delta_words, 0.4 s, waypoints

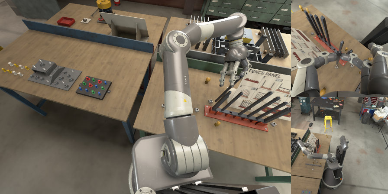R 519 564 473, 27 70 -66, -91 -4 -41, 5, tips 0 -17 157, 30 94 176, 0 12 159, -30 95 176. Base. Head -10 58. Camera 887, 0 85 53, 100 0 0

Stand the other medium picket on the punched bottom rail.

R right 54 up 18 near 44 tipnear 2 ccw 25 tipright 3 close 5t500513492i500501500m500478485r500501499 B500500500
